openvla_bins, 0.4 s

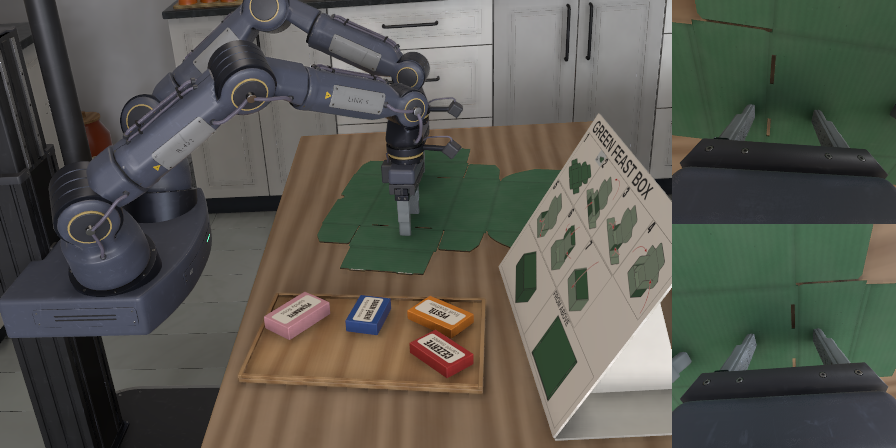R 139 -12 1531, 9 89 44, -25 45 -86, 81. L 170 -103 1708, 9 89 44, -25 45 -86, 81. Base. Camera 699, -8 -89 -45

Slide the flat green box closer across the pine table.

92 127 137 127 112 120 188 77 127 139 127 112 119 188 128 128 128
